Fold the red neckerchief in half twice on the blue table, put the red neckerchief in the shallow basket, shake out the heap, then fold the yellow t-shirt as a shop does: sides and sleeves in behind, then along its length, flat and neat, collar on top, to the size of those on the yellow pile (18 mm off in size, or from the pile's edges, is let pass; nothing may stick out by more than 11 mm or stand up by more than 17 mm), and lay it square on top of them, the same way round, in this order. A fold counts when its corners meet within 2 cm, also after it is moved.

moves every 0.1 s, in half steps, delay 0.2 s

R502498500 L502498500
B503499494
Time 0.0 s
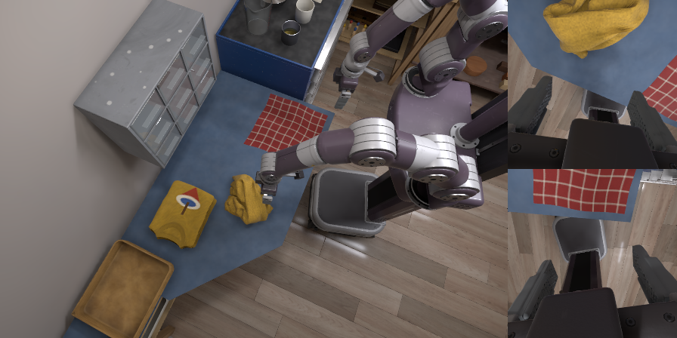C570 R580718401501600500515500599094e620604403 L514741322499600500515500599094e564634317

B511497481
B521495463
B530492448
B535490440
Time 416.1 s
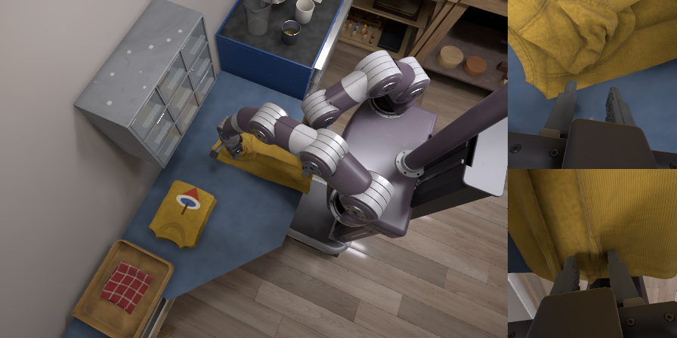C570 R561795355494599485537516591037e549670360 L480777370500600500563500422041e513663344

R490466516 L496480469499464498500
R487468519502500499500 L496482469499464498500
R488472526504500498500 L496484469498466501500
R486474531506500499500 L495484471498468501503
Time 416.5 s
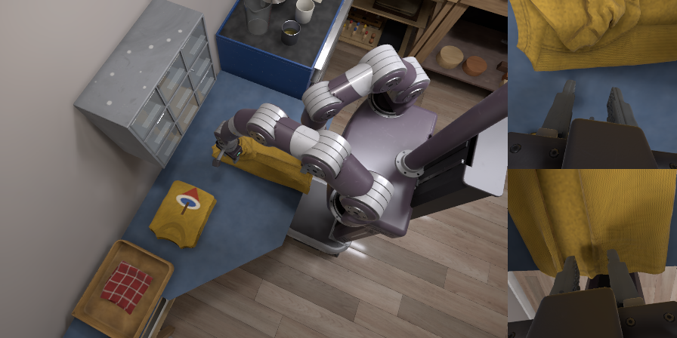C570 R558789359494599486537515592037e549663364 L478773363500600501582500442041e511658339

R486474542507500501500 L496486473500470500500
R484472551508500503503 L495488476500472500500
R485474562509502505500 L499492478498478501500
R486474569510502507500 L499494483498482501500
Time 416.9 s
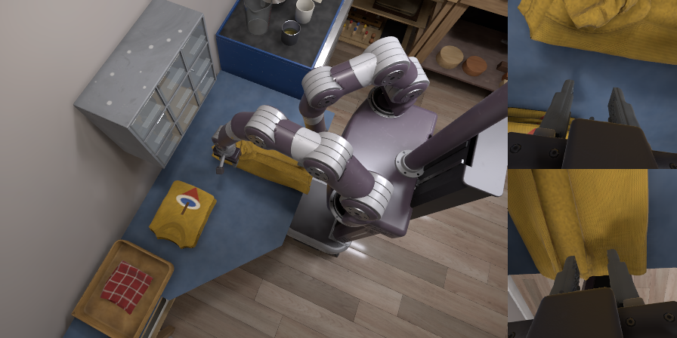C570 R555783366494599490537511592038e548656372 L477770357500600501593500463044e510655336

R488476574511502506500 L500496491500490500500
R486476575511500506500
R486478575511502506500
R487478572511502506504
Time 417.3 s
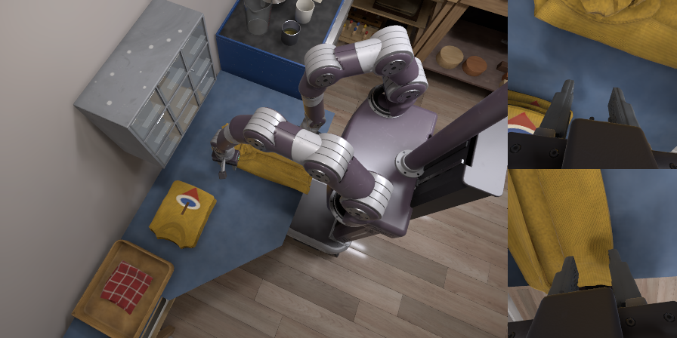C570 R551778381490599497538507592040e549650385 L476769354500600500597500474044e510654334

R490480569510502507500
R489484562509502505500
R491488553509502505500
R493490541508502503500
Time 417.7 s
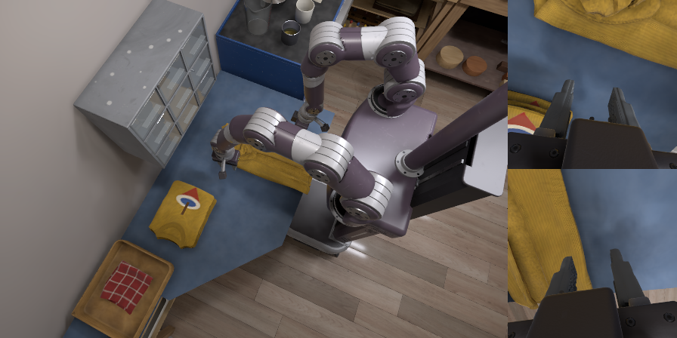C570 R548773396486599503538503592044e552646397 L476769354500600500596500474044e510654334

R498494523505500502500
hold
hold
hold
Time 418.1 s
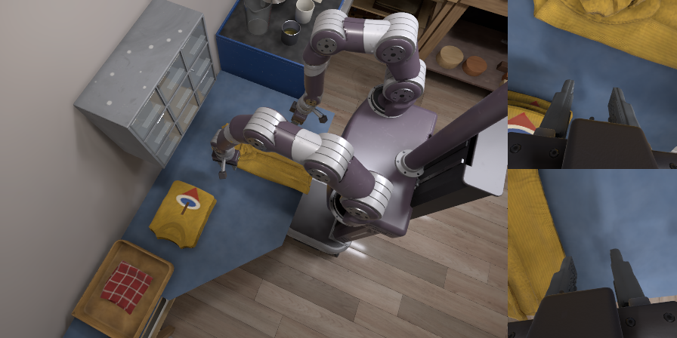C570 R547772404484598507539500592044e553645401 L476769354500600500596500474044e510654334

L507508515500490500496
L514516531500480500491
L519522542500476500500
L521526545500474500496
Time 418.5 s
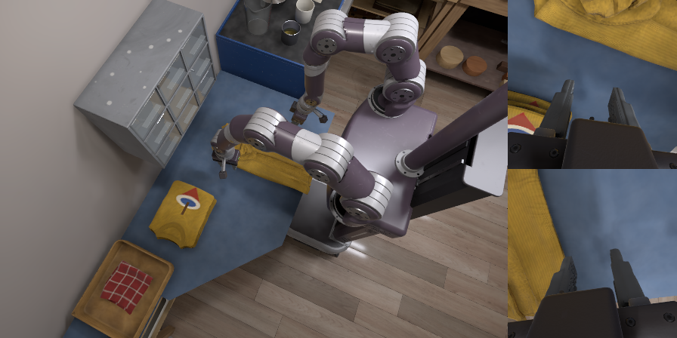C570 R547772403484598507539500592044e553646401 L477771356500600500598500479035e511656337

L521530545501472502500
L521530545501472502496
L520532544500476500500
L517532536500480500500
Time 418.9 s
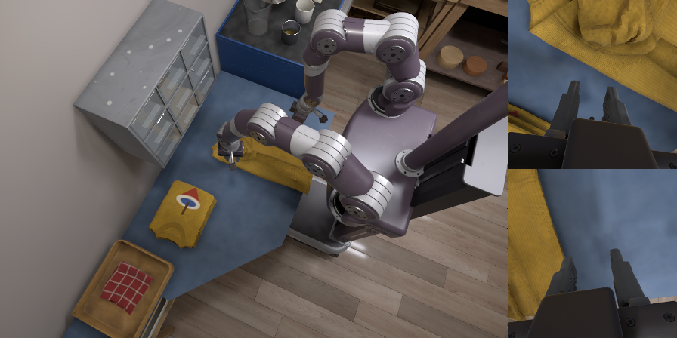C570 R547772404484598507539500592044e553646401 L482778367499600500600501501027e513663344

L513530527501484502500
L508528518503490501500
L507528510
L504528505
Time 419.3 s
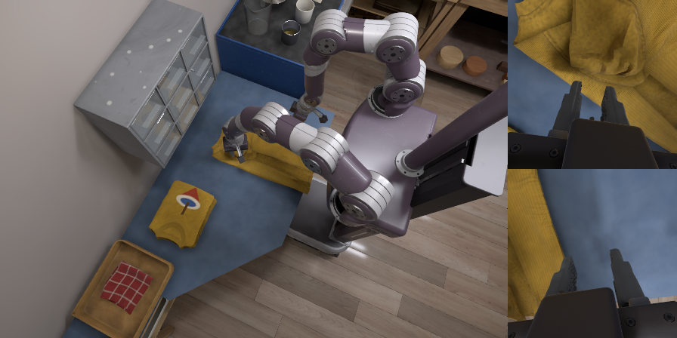C570 R547772404484598507539500592044e553646401 L484784373499600499599501513027e515671348

L503530501
L502530499
L502528499
L503524501500500500497
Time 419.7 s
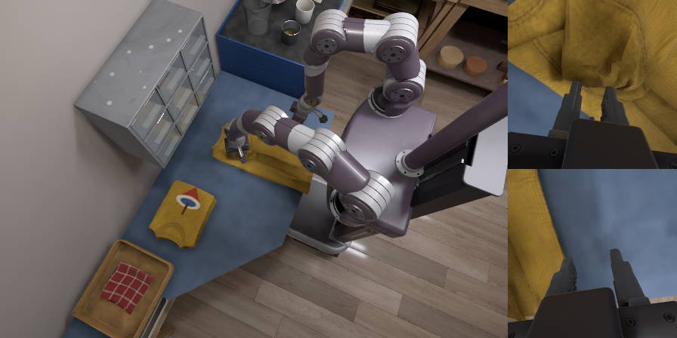C570 R547772404484598507539500592044e553646401 L485792375500600500599500514027e515677348

L504518500500500500508
L502510499501500502506
L501504497
L501500497500500500511
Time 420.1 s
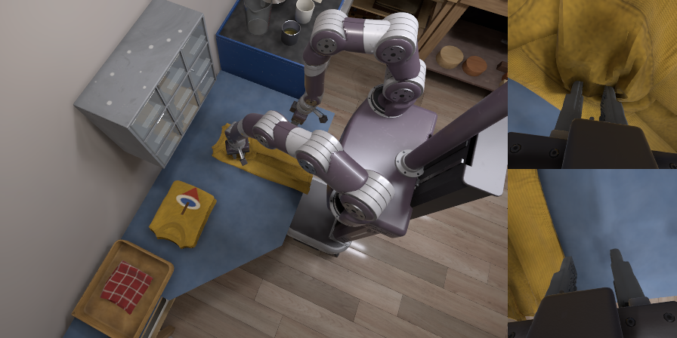C570 R547772404484598507539500592044e553646401 L485796375500600500599500514031e516682348

L503498496
L503498496500500500514
L502498495
L500498496500500500514
